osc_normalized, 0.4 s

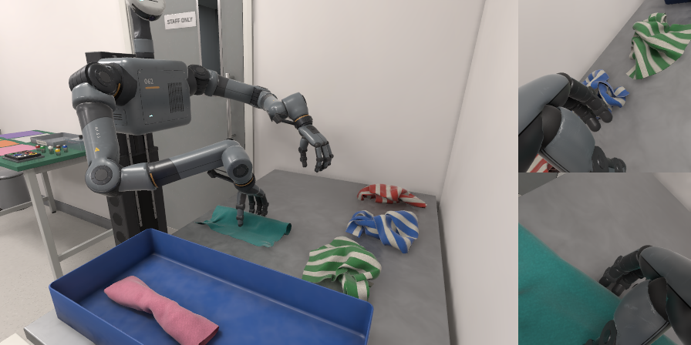R 494 -52 826, 1 -13 -99, -1 99 -13, 70, tips 17 3 124, 27 89 125, 6 90 125, -16 90 121. L 634 141 969, 1 0 -100, -93 38 -1, 44, tips 17 -16 124, 26 -77 124, 6 -77 125, -15 -77 121. Base. Camera 920 -754 1260, -45 83 -32, 88 48 0

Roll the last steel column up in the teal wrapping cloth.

[0.004, 0.003, -0.011, 0.049, -0.004, 0.000, -0.20, -0.001, 0.074, 0.000, 0.000, -0.045, 0.000, 0.000, -0.027, 0.000, -0.001, -0.028, 0.000, 0.000, 0.000, 0.000, 0.000, 0.000, 0.000, 0.07, 0.000, 0.000, 0.000, 0.000, 0.000, 0.000, 0.000, 0.000, 0.000, 0.000, 0.000, 0.000, 0.000, 0.000, 0.000]
